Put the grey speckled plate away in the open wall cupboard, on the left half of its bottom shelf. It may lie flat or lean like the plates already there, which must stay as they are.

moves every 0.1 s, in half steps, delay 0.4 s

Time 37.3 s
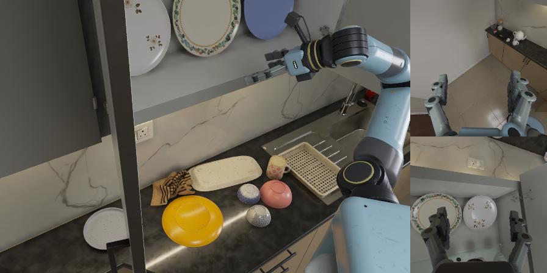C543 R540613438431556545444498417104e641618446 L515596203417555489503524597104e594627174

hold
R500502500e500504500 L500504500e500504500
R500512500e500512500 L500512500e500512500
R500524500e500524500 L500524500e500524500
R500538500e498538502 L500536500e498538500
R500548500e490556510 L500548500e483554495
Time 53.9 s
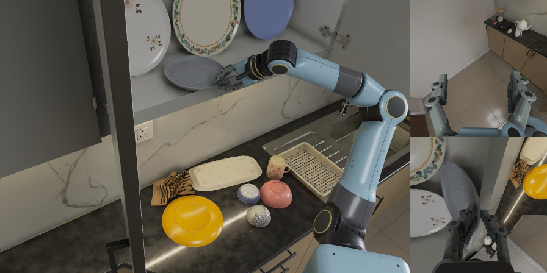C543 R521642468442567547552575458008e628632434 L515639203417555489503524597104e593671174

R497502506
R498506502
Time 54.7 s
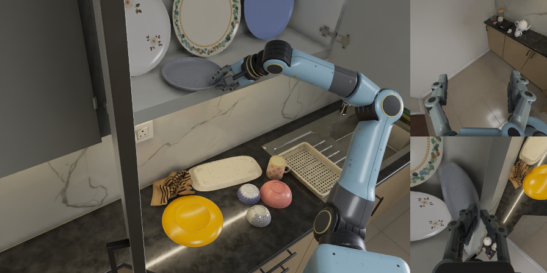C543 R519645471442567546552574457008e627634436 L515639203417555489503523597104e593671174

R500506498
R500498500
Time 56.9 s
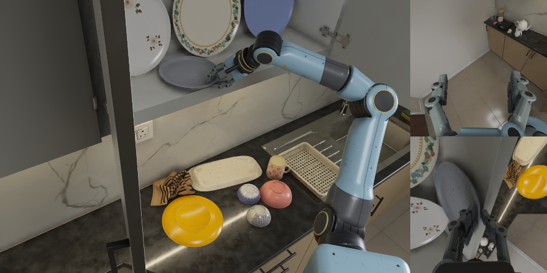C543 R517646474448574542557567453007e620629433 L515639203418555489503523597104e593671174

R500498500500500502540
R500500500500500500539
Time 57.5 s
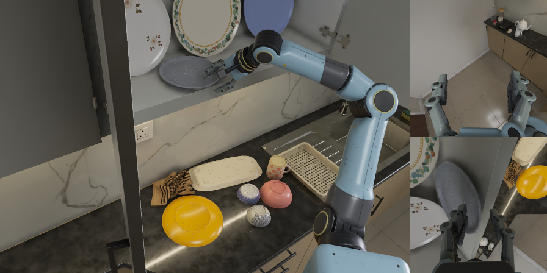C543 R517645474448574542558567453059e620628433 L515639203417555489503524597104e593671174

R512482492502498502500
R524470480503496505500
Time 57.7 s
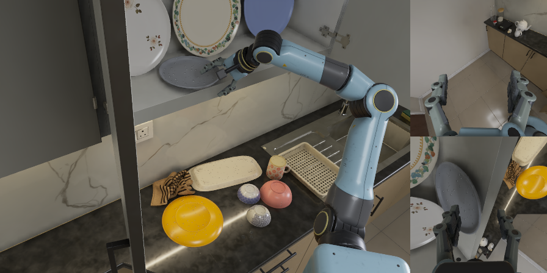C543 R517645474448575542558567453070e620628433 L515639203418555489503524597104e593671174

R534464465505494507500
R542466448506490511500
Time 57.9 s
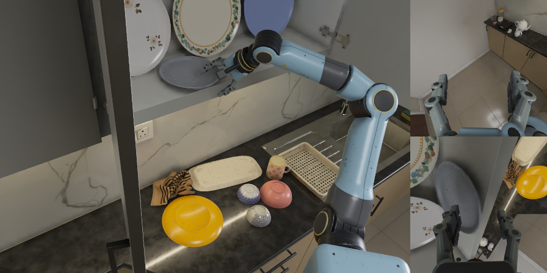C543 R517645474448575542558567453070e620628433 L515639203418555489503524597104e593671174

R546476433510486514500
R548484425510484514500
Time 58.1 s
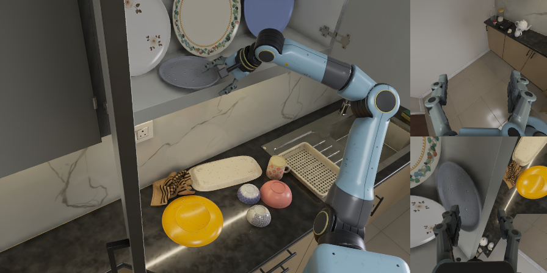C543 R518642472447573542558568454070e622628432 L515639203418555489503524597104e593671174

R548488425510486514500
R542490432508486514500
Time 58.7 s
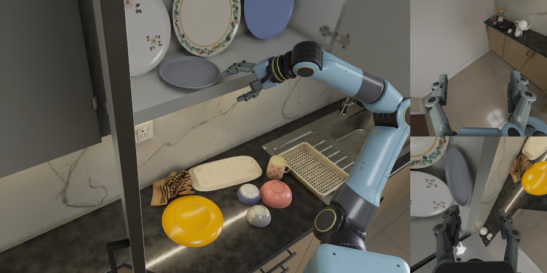C543 R532635453432561541552580469070e641637431 L515639203418555489503523597104e593670174

hold
hold
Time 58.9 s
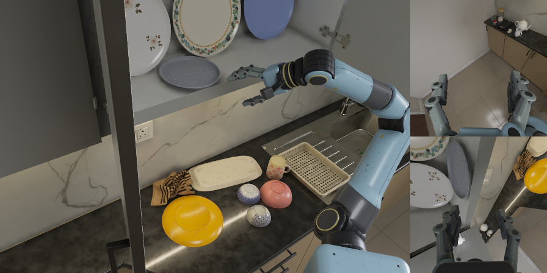C543 R534635448429558540551582472070e645640430 L515639203418555489503523597104e593671174

hold
hold
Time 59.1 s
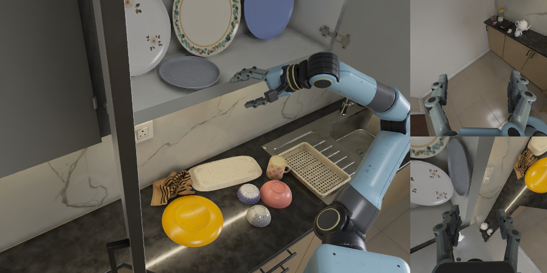C543 R534635447428557540551582473070e645640430 L515639203418555489503523597104e593671174

hold
hold
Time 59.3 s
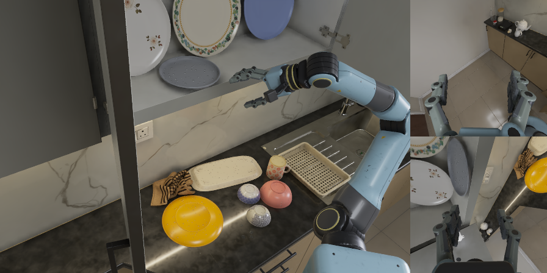C543 R534635448429558540551582473070e645640430 L515639203418555489503524597104e593671174

hold
hold
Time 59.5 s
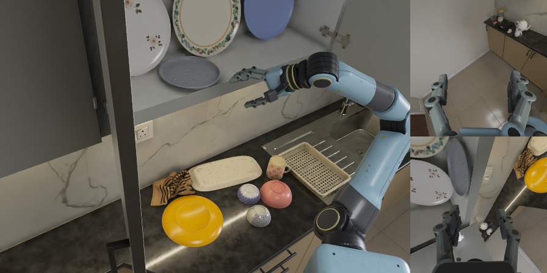C543 R534635447429558540551582473070e645640430 L515639203417555489503524597104e593671174

hold
hold
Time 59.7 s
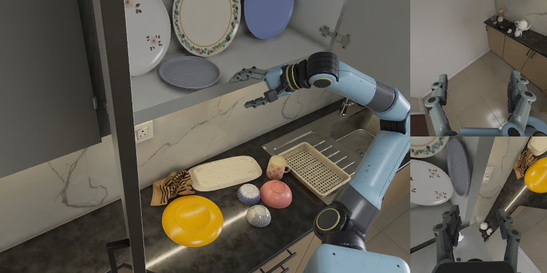C543 R534635447429558540551582473070e645640430 L515639203418555489503524597104e593671174

hold
hold
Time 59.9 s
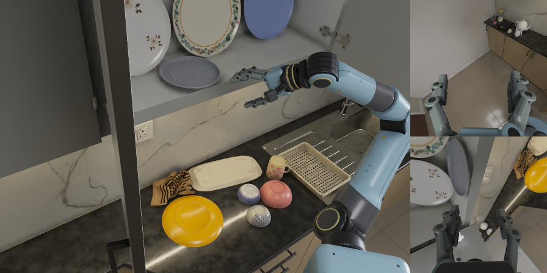C543 R534635448429558540551582473070e645640430 L515639203417555489503524597104e593671174

hold
hold
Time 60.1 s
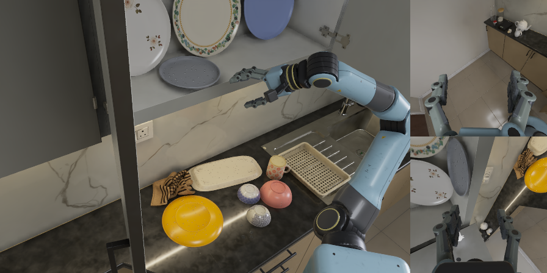C543 R534635447429558540551582473070e645640430 L515639203417555489503523597104e593671174

hold
hold
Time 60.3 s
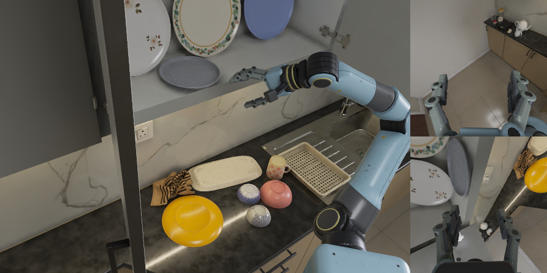C543 R534635447429558540551582473070e645640430 L515639203417555489503524597104e593671174

hold
hold
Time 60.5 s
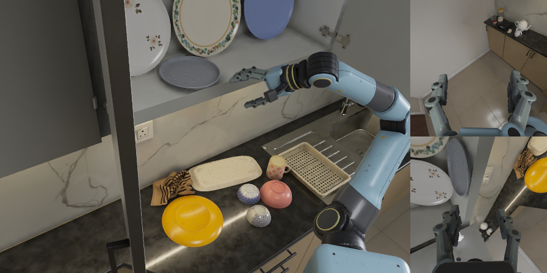C543 R534635447429558540551582473070e645640430 L515639203417555489503524597104e593671174

done
